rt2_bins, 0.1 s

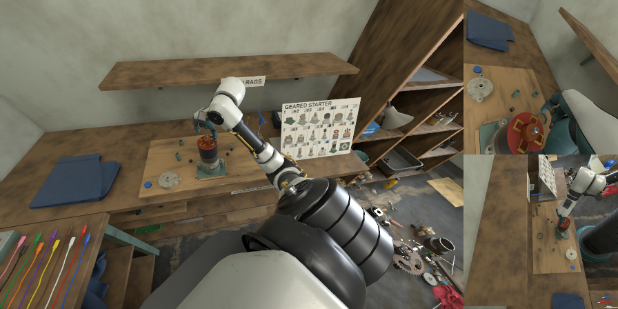R 453 -306 249, 0 0 -100, 98 19 0, 47, tips 15 4 124, 15 89 125, 6 43 68, -10 42 59, -22 41 54. Base. Head -44 49. Camera 60 -59 664, 46 -46 -76, -69 -72 2

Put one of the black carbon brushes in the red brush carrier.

0 128 128 128 128 128 128 128 128 128 128 128 128 128 128 128 130 128 128 128 127 129 128 128 128 128 128 128
